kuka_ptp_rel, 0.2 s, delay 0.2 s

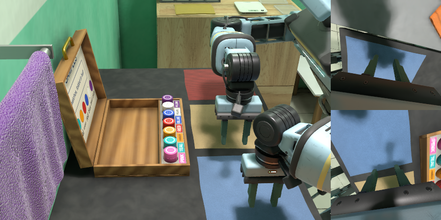R joints 125 -9 -84 84 89 -92 5, 418 151 77, 1 6 -100, 100 -2 1, 46. L joints 112 79 -75 132 -90 94 -37, 384 349 47, 0 0 -100, 100 1 0, 41. Torso joints 292. Base. Camera 623 975 680, -2 -85 -53, -100 2 0

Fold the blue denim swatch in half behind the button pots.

R: PTP_REL {A1 -1.59, A2 -0.25, A3 -1.51, A4 0.66, A5 -1.52, A6 1.09, A7 0.83}
L: PTP_REL {A1 -0.75, A2 -0.06, A3 -0.43, A4 0.03, A5 -0.88, A6 -0.78, A7 0.08}
L: GRIP(43.6)
